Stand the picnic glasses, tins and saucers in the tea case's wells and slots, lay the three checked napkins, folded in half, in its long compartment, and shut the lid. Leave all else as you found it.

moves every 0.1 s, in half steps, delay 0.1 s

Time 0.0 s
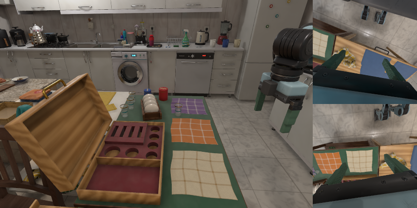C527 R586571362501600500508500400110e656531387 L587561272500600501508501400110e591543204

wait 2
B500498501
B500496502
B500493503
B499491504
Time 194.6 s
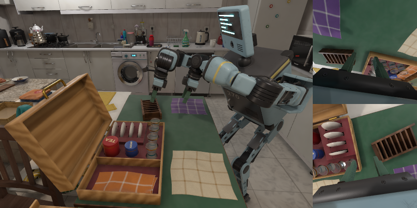C527 R496602468469595502506500600050e533563540 L537601464469595503493500400051e603565405

B468470500
B471472500
B473475500
B476477500
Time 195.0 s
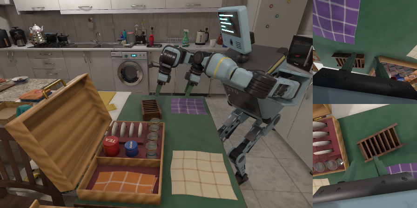C527 R502602486469595502506500600050e539563558 L543601482469595503493500400051e609565423

B479480500
B482483500
B485487500
B489490501
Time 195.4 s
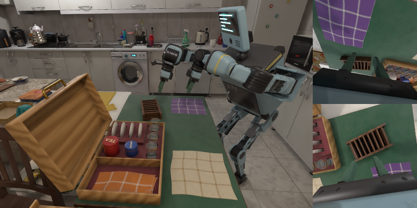C527 R506602497469595502506500600050e544563570 L547601494469595502493500400051e613565436

B493493500
B496496500
hold
hold
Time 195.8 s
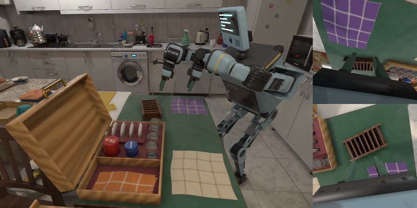C527 R507602503469595502506500600050e545563575 L549601499469595502493500400051e614565440

hold
hold
hold
R505502504 L505502504
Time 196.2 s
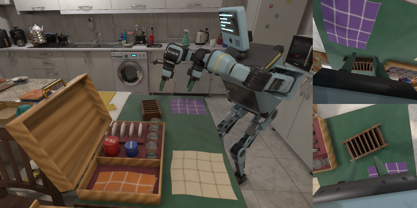C527 R507602503469595502506500600050e545563575 L549601499469595503493500400051e614565440

R511506511 L512506509
R522514521 L521514519
R529520530 L530520529
R536524540 L540524537
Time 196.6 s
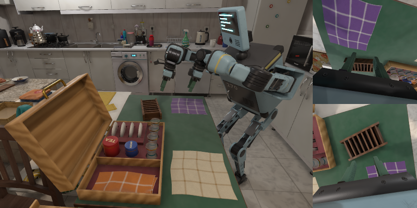C527 R509603504469595502506500600050e544563578 L551602500469595503493500400051e615565440

R541526544 L545526539
R545528545 L547528539
R546530543e494506549 L547530539
R546530543e497504548 L544530541
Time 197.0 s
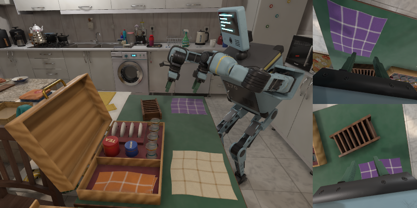C527 R519610514469595502506500600050e542566590 L561608509469595502493500400051e614567441

R543530544e497506546 L544530541
R540538541 L540538537
R534546534 L534546530
R525558525 L524556520
